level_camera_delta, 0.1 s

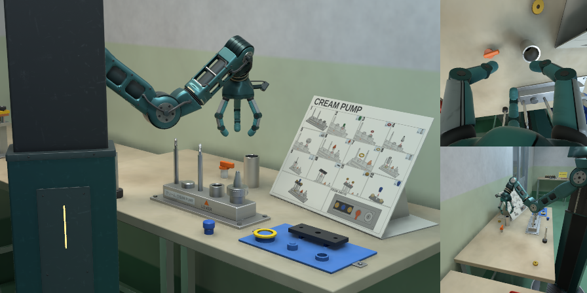R 51 387 1955, 0 100 0, 1 0 -100, 64, tips 0 -40 152, 35 20 152, -35 20 152. Base. Camera 1397, 0 22 98, 100 0 0

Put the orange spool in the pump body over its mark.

R486517532501481500501t500500500i500500500m500500500 B500500500
